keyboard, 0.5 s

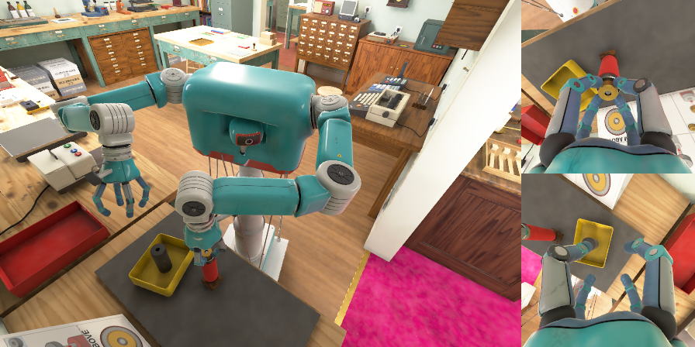R -315 475 390, -2 92 -39, -67 28 69, 62, tips 0 -38 123, 37 0 123, 0 38 124, -38 0 123. L -110 553 318, -1 100 2, 98 2 -18, 25, tips 0 19 124, 19 0 124, 0 -20 124, -20 0 123. Base. Camera 1595, 3 67 74, 100 -5 0

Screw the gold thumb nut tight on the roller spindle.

L> e49 j1 x18 thumb 0 -14 -8 index -19 0 -11 middle 0 20 -11 ring 18 0 -10
